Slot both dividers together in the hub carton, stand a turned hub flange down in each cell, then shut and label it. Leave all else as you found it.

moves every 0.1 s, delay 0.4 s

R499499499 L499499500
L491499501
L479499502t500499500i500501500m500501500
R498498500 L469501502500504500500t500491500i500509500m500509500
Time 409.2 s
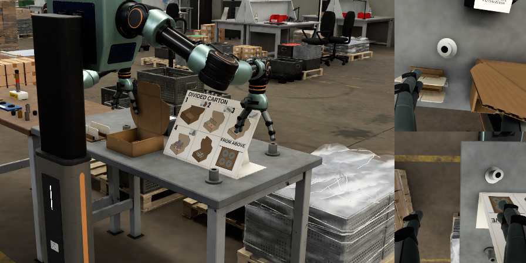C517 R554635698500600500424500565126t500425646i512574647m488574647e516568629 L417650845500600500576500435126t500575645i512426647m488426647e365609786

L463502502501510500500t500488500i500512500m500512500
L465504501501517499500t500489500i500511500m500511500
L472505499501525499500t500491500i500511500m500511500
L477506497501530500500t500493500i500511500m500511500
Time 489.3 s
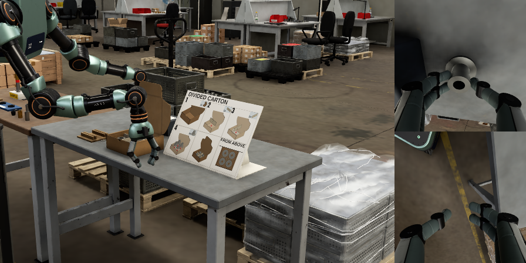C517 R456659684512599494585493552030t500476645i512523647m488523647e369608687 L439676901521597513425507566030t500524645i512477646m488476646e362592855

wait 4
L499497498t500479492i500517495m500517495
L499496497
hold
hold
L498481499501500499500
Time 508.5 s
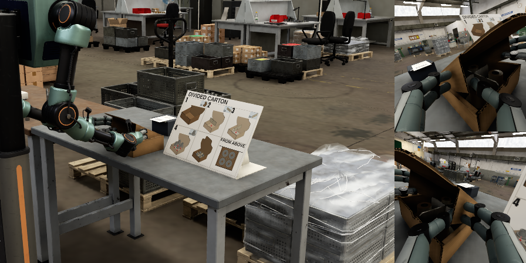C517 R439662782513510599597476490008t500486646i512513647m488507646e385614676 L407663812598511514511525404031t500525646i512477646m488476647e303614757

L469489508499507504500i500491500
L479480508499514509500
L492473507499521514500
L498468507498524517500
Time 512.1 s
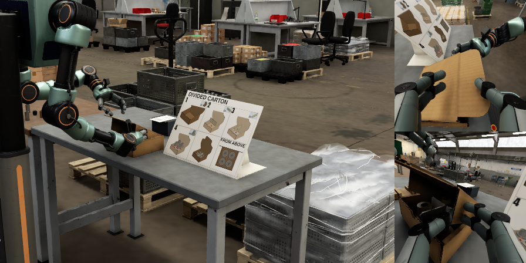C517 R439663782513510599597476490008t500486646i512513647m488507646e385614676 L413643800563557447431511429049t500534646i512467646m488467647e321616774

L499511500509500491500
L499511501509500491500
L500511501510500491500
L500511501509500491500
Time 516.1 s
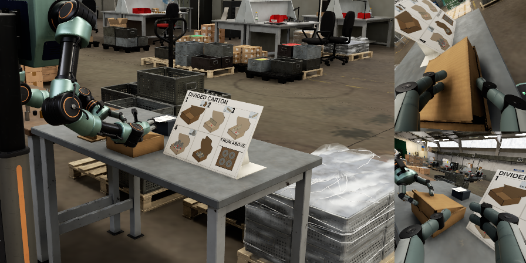C517 R448645755509511599597475494032t500475646i512524647m488523647e395602645 L415663802576552461437544436051t500536646i512470646m488464646e316616770

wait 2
L500501501
hold
Lt500495500m500504500
L496503497t500498500m500502500
L492505492t500501500i500499500m500499500
L490509491t500503500i500498500m500499500
L492512492t500505500i500496500m500499500
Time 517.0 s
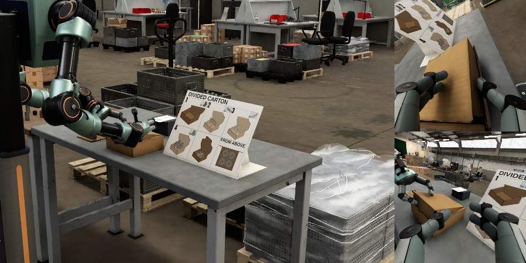C517 R448645756509511599597475494032t500475646i512524647m488523647e395603645 L415663802576552461437543436051t500535645i512471646m488464646e316616770

L494513494t500504500i500496500m500500499
L496513496t500503500m500502500
L497511498i500498500
L499508499m500506500
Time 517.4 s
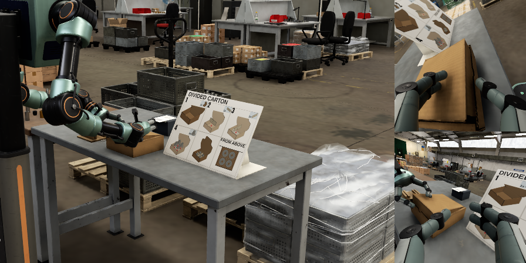C517 R448645756509511599597475494032t500475646i512524647m488523647e395603645 L413665800576552461437543435055t500536645i512470646m488458647e314616768

L499505500m500507500
Lm500508499
Lm500508499
Lm500509499
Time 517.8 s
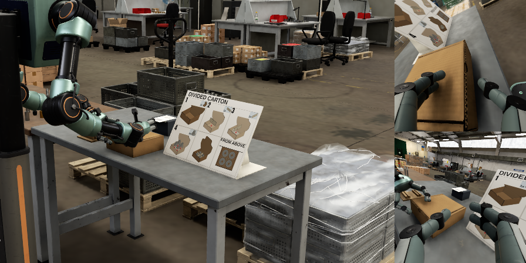C517 R448645756509511599597475494032t500475646i512524647m488523647e395603645 L412670799576552461437543435062t500539645i512467646m488455646e314616768

L499499499m500509500
L497488498m500510500
L495475497t500497500i500502501m500507500
L492466500501499500500t500488500i500511501m500508500
L486465505503496501500m500512500
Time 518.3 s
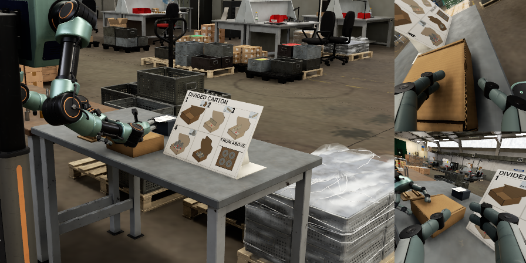C517 R448645756509511599597475494032t500475646i512524647m488523647e395603645 L412671799576552461437543435061t500540645i512466646m488456646e314616768

L476475517506491503500t500488500i500511500
L467487529508487504500t500488500m500511500
L463494536510484504500t500490500i500505500m500511500
L464496537511483504500t500495500i500504500m500504500
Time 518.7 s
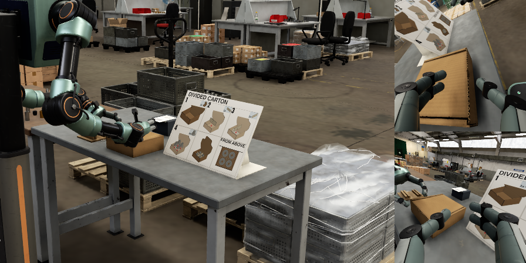C517 R448645756509511599597475494032t500475646i512524647m488523647e395603645 L409661799576553462438543435048t500534646i512471646m488466646e311616765

L464497536511483504500t500496500i500504500m500504500
L464497535512482504500t500498499i500501500m500501500
L464497536512481505500t500494498i500503499m500503499
L465497536512482505500t500499500i500500501m500499500
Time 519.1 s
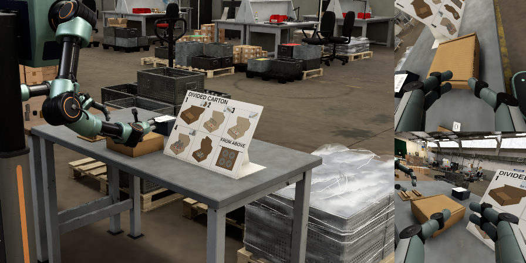C517 R448645756509511599597475494032t500475646i512524647m488523647e395603645 L395655812577562486449548429024t500520646i512480646m488479646e294613766

L464497537513481506500t500497500i500502500m500501500
L465497536513481506500t500497499i500503499m500502499
L464497536513481505500t500501501i500501500m500499501
L465497536513481505500t500503501m500501501
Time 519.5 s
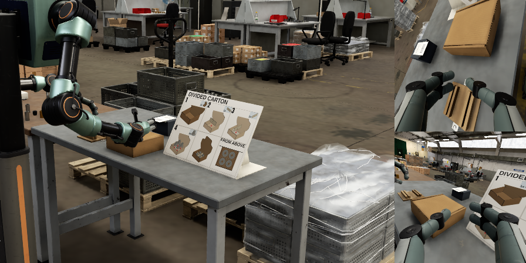C517 R448645756509511599597475494032t500475646i512524647m488523647e395603645 L379654828572567517464557426017t500516644i512483646m488482646e276606770

L465498537513480505500
L465498537513480506500i500499500
L464498538513481506500
L464498538513481506500
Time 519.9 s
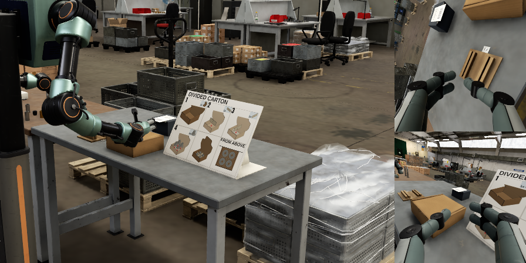C517 R448645756509511599597475494032t500475646i512524647m488523647e395603645 L363653844558566547478568430015t500515645i512484646m488482646e265598774

L464499538512481506500
L465498538512481505500
L466498537511482505500
L466498536511483505500
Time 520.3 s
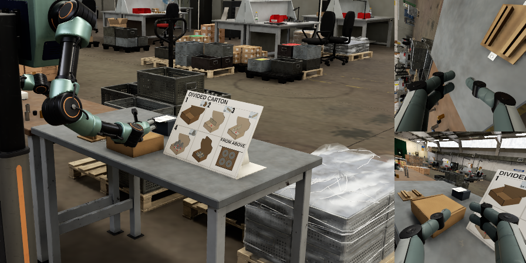C517 R448645756509511599597475494032t500475646i512524647m488523647e395603645 L347651861537559572491579440018t500518646i512483646m488483647e262596777

L473499528509487504500
L480499520506490503500
L489499511503494502500
hold
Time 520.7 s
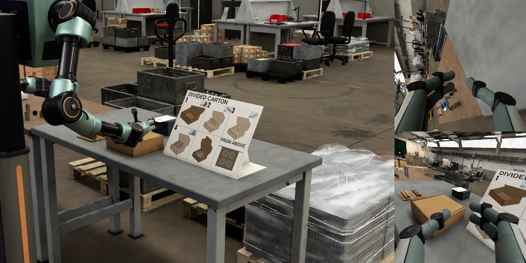C517 R448645756509511599597475494032t500475646i512524647m488523647e395603645 L332650877512548587499588452018t500518646i512483646m488483647e264597781

hold
hold
hold
hold
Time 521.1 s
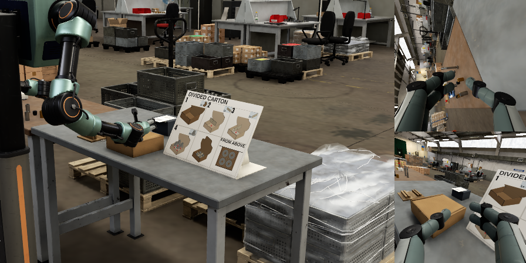C517 R448645756509511599597475494032t500475646i512524647m488523647e395603645 L324650885500542591501591459018t500518646i512483646m488483647e267599784

hold
L500500499
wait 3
B500500495
B500501485
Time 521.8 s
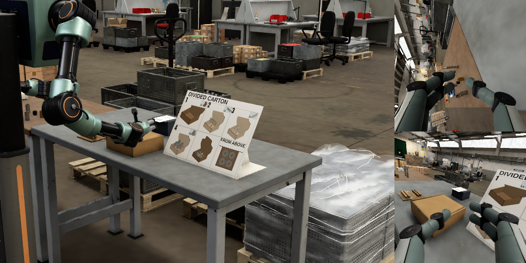C517 R448645756509511599597475494032t500475646i512524647m488523647e395603645 L324650885499542591501591458018t500518646i512483646m488483647e267599784

B499501473
B499502463
B499502453
B499502445
B498502436
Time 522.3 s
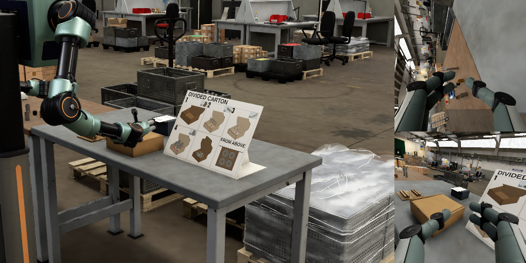C517 R448645754511511599597475492032t500475646i512524647m488523647e394603644 L327650885501541591500591459018t500518646i512483646m488483647e268599785

B498503430
B498503427
B498504423
B498504423
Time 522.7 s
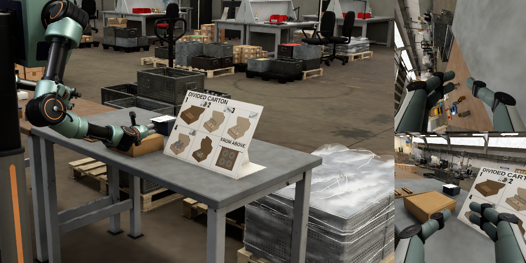C517 R451645740525511596594475479032t500475646i512524647m488523647e382603639 L349650887514541590494591459018t500518646i512483646m488483647e277599796

B498503424
B498503426
B498503431
B499503435
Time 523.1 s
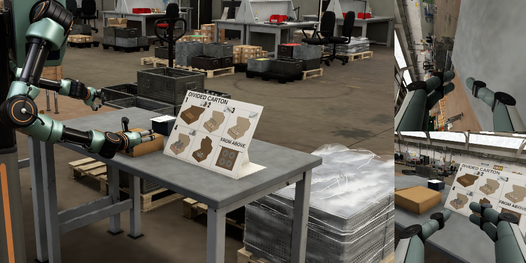C517 R452645716545511588587475458032t500475646i512524647m488523647e362603633 L385650882533541585485591461018t500518646i512483646m488483647e295599809

B499502444
B499502451
B499501462
B499501472
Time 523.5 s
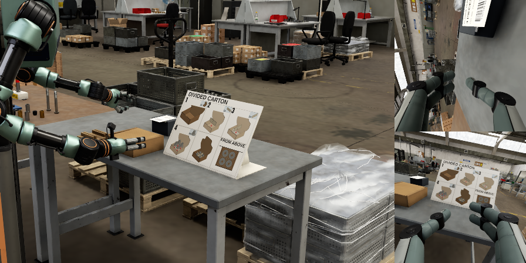C517 R447645693564511576576475440032t500475646i512524647m488523647e340603632 L419650869551541575477591466018t500518646i512483646m488483647e315599819

B499501484
hold
hold
hold
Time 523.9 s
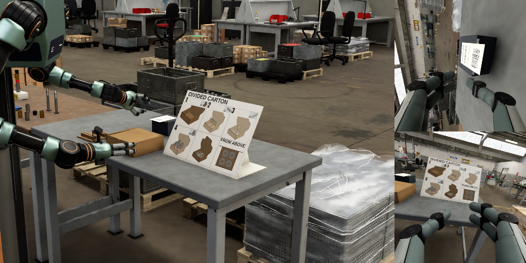C517 R441645679575511565566475429032t500475646i512524647m488523647e327603634 L440650857562542567472591469018t500518646i512483646m488483647e329599823

hold
hold
L501510500
L501522501
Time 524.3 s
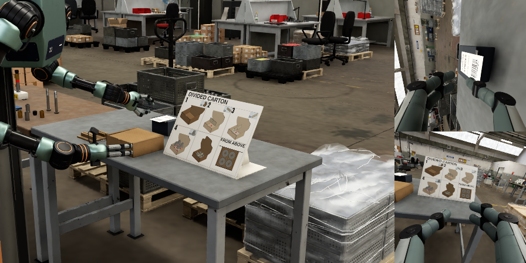C517 R439645676577511563564475427032t500475646i512524647m488523647e324603635 L444650854564542565471591470018t500518646i512483646m488483647e332599823

L502527502
L503526502m500501500
L504524502501500500500t500496499i500502500m500503499
L505521504t500498500m500502500
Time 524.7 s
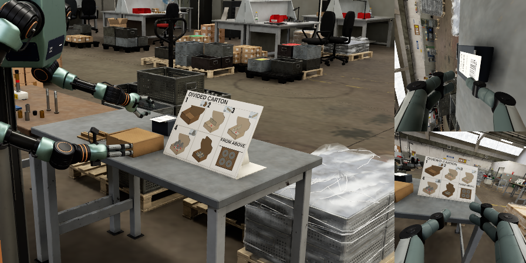C517 R439645676577511563564475427032t500475646i512524647m488523647e324603635 L444654855564541565471591470018t500518646i512483646m488483647e332600822

L508513508t500497499m500503499
L510505511t500500501m500501500
L510500511
L509499509t500501500
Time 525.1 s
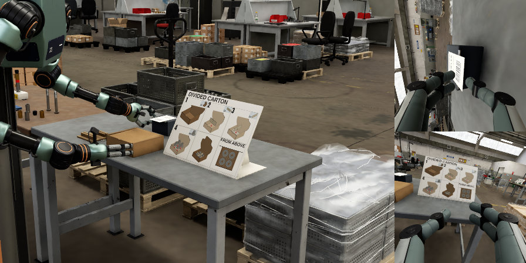C517 R439645676577511563564475427032t500475646i512524647m488523647e324603635 L445665856564541565471591471015t500517645i512484646m488484646e336605815

L505499505
hold
L499499500
Lt500496500i500503500m500504500
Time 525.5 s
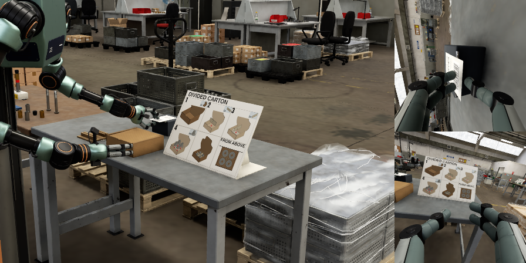C517 R439645676577511563564475427032t500475646i512524647m488523647e324603635 L450667860564541565471591471013t500516646i512485646m488485646e342607815

Li500504500
Li500504500m500504500
Lt500496500i500504500m500505500
Lt500496500i500504500
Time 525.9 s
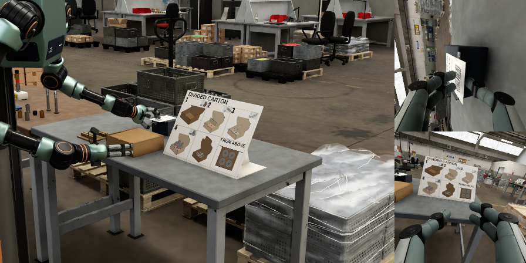C517 R439645676577511563564475427032t500475646i512524647m488523647e324603635 L451667861564541565471591471014t500516645i512485646m488485646e343607816

Lt500496500i500504500m500505500
Lt500496500i500505500m500505500
Lt500496500i500505500m500501500
Lt500498499i500501499m500502499
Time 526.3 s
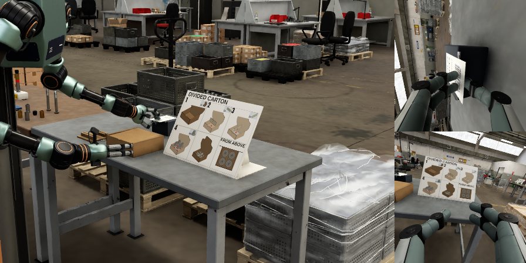C517 R439645676577511563564475427032t500475646i512524647m488523647e324603635 L451667861564541565471591471004t500511645i512489646m488490646e343607816

Lt500495497i500503498m500504497
Lt500494496i500504497m500506497
Lt500494497
Li500505498m500506498
hold
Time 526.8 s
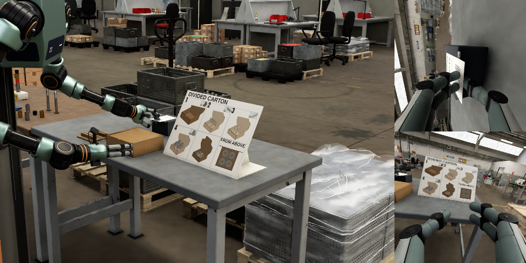C517 R439645676577511563564475427032t500475646i512524647m488523647e324603635 L450667861564541565471591471000t500509646i512492647m488492647e343607816

hold
R514499502496492504500t500505500i500495500m500495500 L498493498
R530499504492484508500 L497487497
R541499504489479511500t500505500i500495500m500495500 L496485496
R545500503487476514500t500505500i500494500m500495500 L497482496
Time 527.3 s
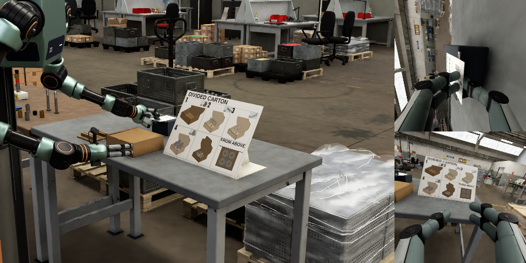C517 R439645676577511563564475427032t500475646i512524647m488523647e324603635 L451667861564541565471591471000t500508645i512492646m488493646e343607816

R546499503485476514500t500505500i500495500m500495500 L496480496
R543500504486477514500t500504499i500497499m500497499 L496479497
R540500506487478513500t500503500i500498500m500498500 L496478497
R538498506488479512500t500503499i500497499m500498499 L496478497
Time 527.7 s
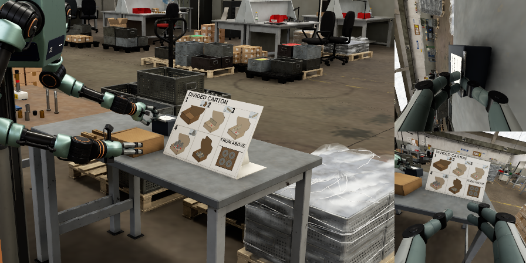C517 R450645678561525575579475444023t500479646i512519647m488519647e339607631 L450663861564541565471591471000t500507644i512493646m488494646e341605818

R536498506488481511500t500499500i500501500m500501500 L495477496
R531498505490483509500t500500501i500499500m500499500 L494473496
R526497504492486507500t500499501 L495467496500500499500
R514497502495492504500 L496462497
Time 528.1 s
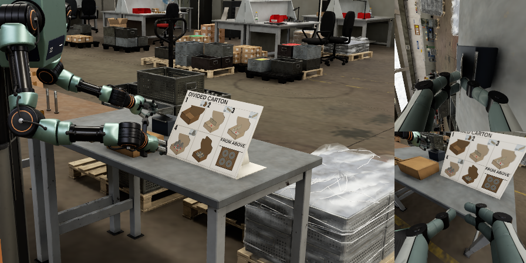C517 R469646680525550583597486479014t500484645i512515646m488515646e375610636 L448654859564541565471591471000t500507644i512493646m488494646e337602822

R503498501497497502500 L497460499
L498465499
L499474499
L499485499
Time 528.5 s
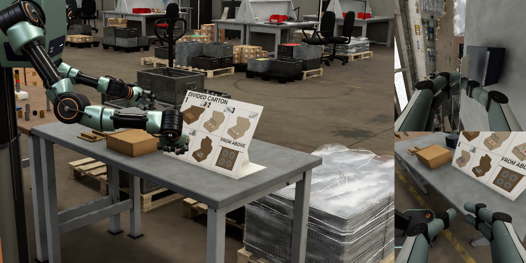C517 R482646683496563578600498506013t500485646i512514646m488514646e405600646 L447643857564541565471591471000t500507644i512493646m488494646e334595830

hold
hold
L499499500
hold
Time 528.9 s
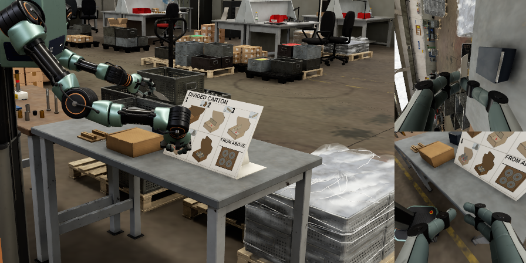C517 R483646683493564576600501509012t500485646i512514646m488514646e409598648 L446630857564541565471591471000t500507644i512493646m488494646e336582843

hold
hold
R498499498 L499498499
hold
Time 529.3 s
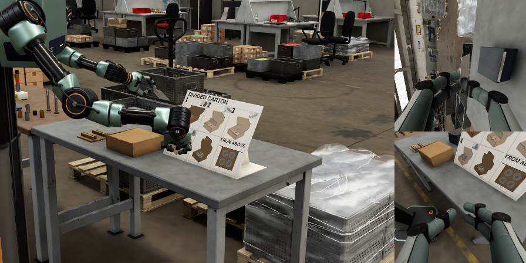C517 R483646683493565576600500509012t500485646i512514646m488514646e409598648 L446627857564541565471591471000t500507644i512493646m488494646e337581844

R498498499
hold
hold
B500500502
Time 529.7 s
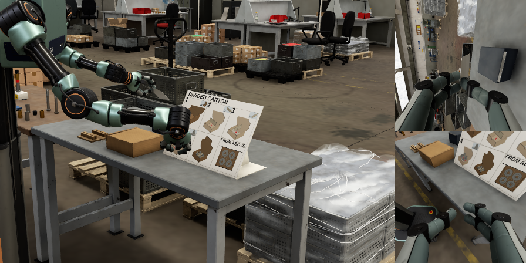C517 R483646683493565576600500509012t500485646i512514646m488514646e408598648 L446627857564541565472591471000t500507644i512493646m488494646e337581844

B498500512
B494500527
B491500544
B489501556
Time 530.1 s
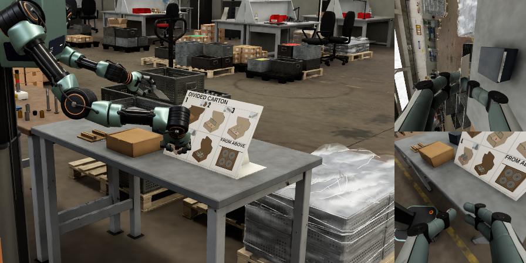C517 R483646683493565576600500509012t500485646i512514646m488514646e408598648 L446627857564541565472591471000t500507644i512493646m488494646e337581844

B487501564
L498499500 B486500567
B487500564
B489500556
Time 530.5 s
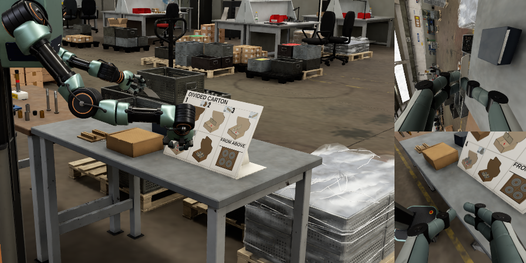C517 R484646697486564575598500518012t500485646i512514646m488514646e411598653 L430627866557541571474591468000t500507644i512493646m488494646e325581844

B492500543
B495500527
R501500498501500500500 B498500512
B498500512
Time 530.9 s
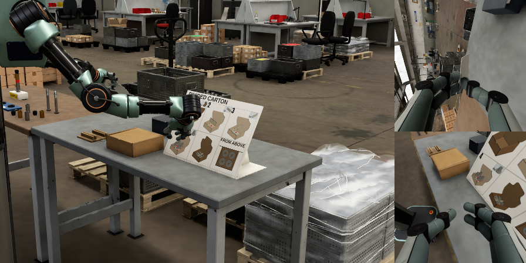C517 R479646725471565571593500537012t500485646i512514646m488514646e418598668 L394627881543541581481591464000t500507644i512493646m488494646e296581838

R500500499 B495500525
B492501541
B489501555
B488500562
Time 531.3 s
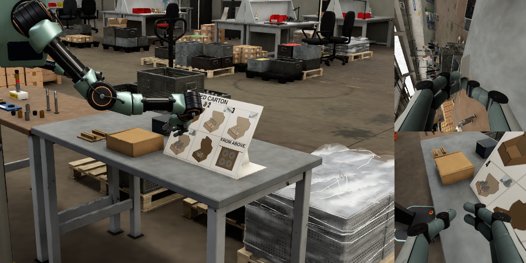C517 R477646735466564569590500544012t500485646i512514646m488514646e420598675 L381627884537541584484591463000t500507644i512493646m488494646e283581833

B487500566
R500499498 B487500563
B489500555
B492500543
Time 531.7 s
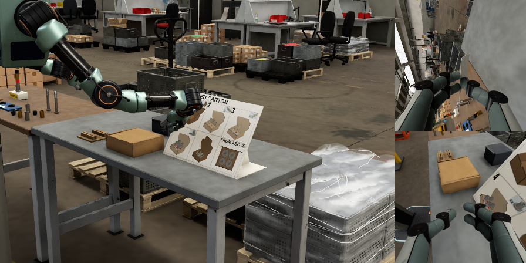C517 R470646754457564564583500556012t500485646i512514646m488514646e422598684 L354627888524541588489591461000t500507644i512493646m488494646e268581827

B495500527
B498500511
hold
hold
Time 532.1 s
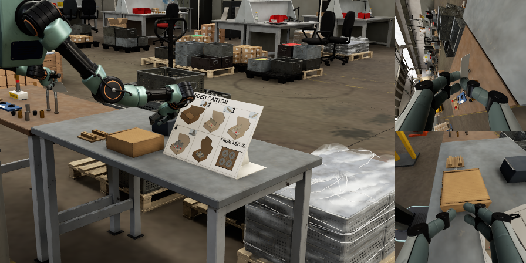C517 R457646776446564555572500570012t500485646i512514646m488514646e422598700 L319627887509541591496591459000t500507644i512493646m488494646e244581810

hold
hold
hold
hold
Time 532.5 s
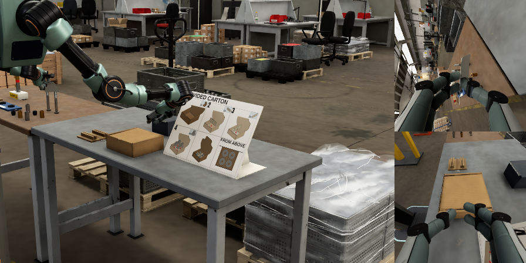C517 R455646780445564553569500572012t500485646i512514646m488514646e422598704 L313627887505541591498591459000t500507644i512493646m488494646e238581805

hold
hold
hold
R500499498 L512499490495505504500
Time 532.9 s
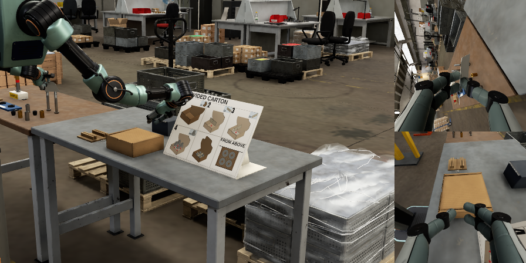C517 R455646780445564553569500572012t500485646i512514646m488514646e422598704 L313627887505541591498591459000t500507644i512493646m488494646e238581806

R500499497500501500500 L526500480489511509500
L535500474485515513500
L541500470483517515500
L545500468482519516500
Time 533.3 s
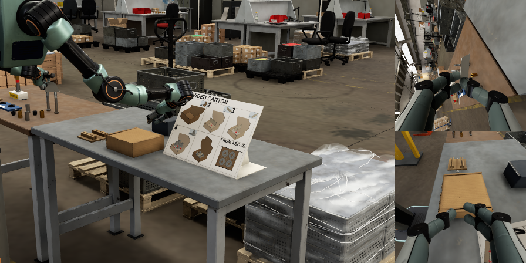C517 R455646780445564553569500572012t500485646i512514646m488514646e422598704 L314627886506542591496591458000t500507644i512493646m488494646e238581806

L546501468482521516500
L546502468482522514500
L545502468483522511500
L544501469485523509500
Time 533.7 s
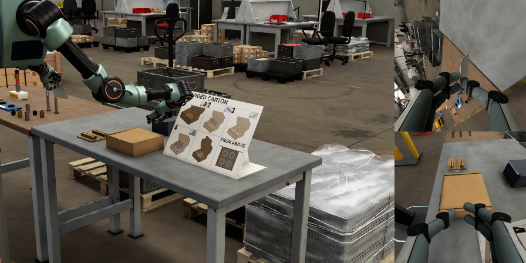C517 R455646779445564554570500571012t500485646i512514646m488514646e422598703 L330628875515563576469576443000t500507644i512493646m488494646e245589804

L545501469486525507500
L544502469486526504500
R499499499 L544502468486527501500
L544502469487528498500
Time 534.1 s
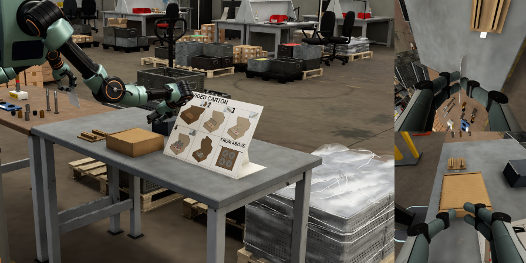C517 R455646779445564554570500571012t500485646i512514646m488514646e422598703 L351630861521584550437551442000t500507644i512493646m488494646e269608796

L543503470488528496500
L544503470489527494500
L544503469490527492500
L543503469492525490500
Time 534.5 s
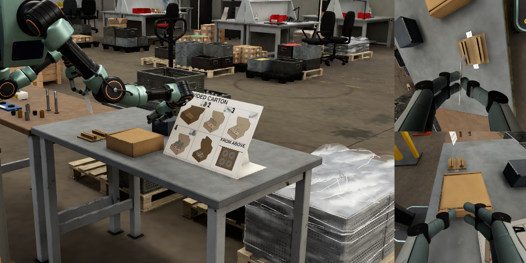C517 R455646779445564554570500571012t500485646i512514646m488514646e421598703 L371631847532592521415538462000t500507644i512493646m488494646e294614792

L544504468492525487500
L543504469493523484500
L543504470494522482500
L542504470495521480500
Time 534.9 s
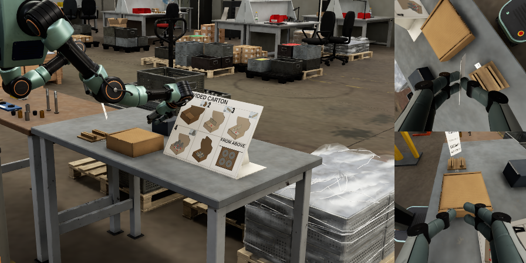C517 R455646779445564554570500571012t500485646i512514646m488514646e421599703 L392633833543590491410543493000t500507644i512493646m488494646e309613791

L543504469496521477500
L542504471496520477500
L540504472496518479500
L531504478497514483500
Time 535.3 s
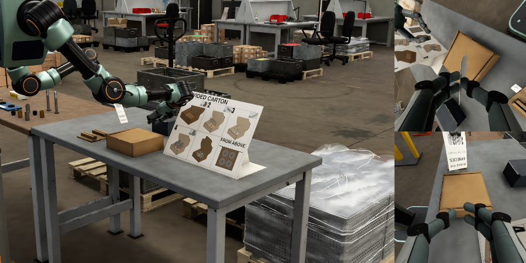C517 R455646779445564554570500571012t500485646i512514646m488514646e421599703 L412635819556575465425564518000t500507644i512493646m488494646e320611788

L522502484498510487500
L511501492499505493500
hold
L498499500500500500500
